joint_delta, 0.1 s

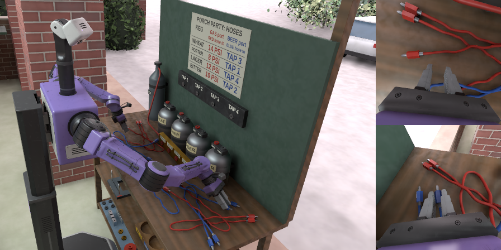R joints 59 55 99 82 1 91 77, 598 -474 36, 34 -62 -71, -88 -47 -1, 18. L joints 98 88 53 122 42 58 31, 435 380 36, 35 0 -94, 1 -100 0, 31. Torso joints 758. Base. Camera -166 -1292 984, 48 75 -45, 86 -50 8

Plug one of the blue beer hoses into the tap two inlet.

R522570535655524549470482 L525444523563415593642500 T501 B500500500
